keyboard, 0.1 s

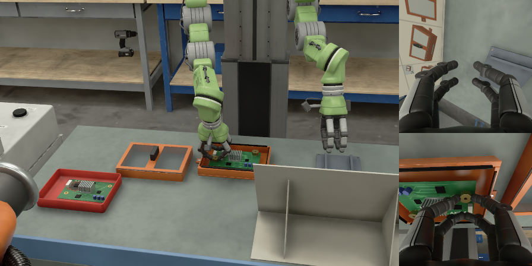R 11 872 1367, 7 94 33, -98 0 21, 15, tips 18 -15 146, 18 16 146, -18 3 141, -18 -8 143. L 353 777 1225, 0 93 -37, 1 37 93, 27, tips 18 21 146, 18 -21 147, -18 -21 147, -18 21 146. Base. Camera 917, -3 50 86, 100 5 0

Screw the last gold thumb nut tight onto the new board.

R> d1 e2 x15 thumb 0 -4 2 index 0 5 3 middle 0 4 2 ring 0 -4 2
